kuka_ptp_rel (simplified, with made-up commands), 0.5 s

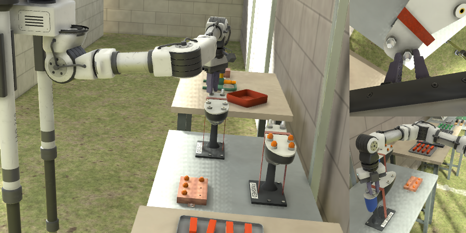R joints 12 96 -82 94 97 -96 -64, 675 314 912, 0 1 -100, -55 -83 -1, 22. Torso joints 563. Base. Camera 694 -1419 1390, -8 94 -32, 99 10 5

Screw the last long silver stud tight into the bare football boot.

PTP_REL {A1 -0.17, A2 -1.98, A3 1.50, A4 0.16, A5 -1.82, A6 -1.63, A7 -61.29}
SET_torso({t1 2.3})
